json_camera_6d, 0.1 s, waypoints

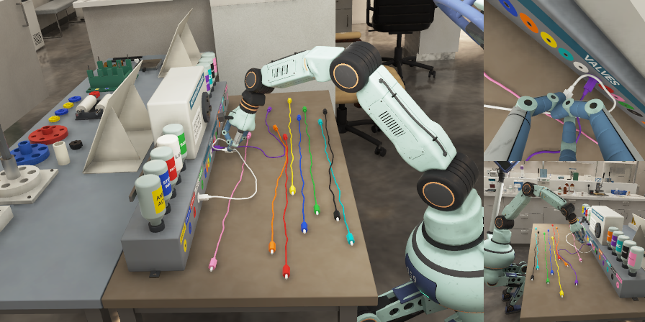R -39 -46 1595, -38 79 49, -7 -55 84, 6, tips 0 -6 144, -11 -6 126, -4 13 148. Base. Camera 767, -9 -88 -47
{"arm": {"position": [-0.039, -0.046, 1.595], "rotation": [-0.923, -0.286, -0.259, -0.065, -0.546, 0.835], "gripper": 0.006, "thumb": [0.000, -0.006, 0.144], "index": [-0.011, -0.006, 0.126], "middle": [-0.004, 0.013, 0.148]}, "base": [0.000, 0.000, 0.000]}

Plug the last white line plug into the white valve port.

{"arm": {"position": [-0.053, -0.039, 1.600], "rotation": [-0.913, -0.281, -0.298, -0.100, -0.552, 0.828], "gripper": 0.000, "thumb": [0.000, 0.007, 0.135], "index": [-0.009, -0.005, 0.128], "middle": [0.003, -0.004, 0.141]}, "base": [0.000, -0.001, -0.001]}
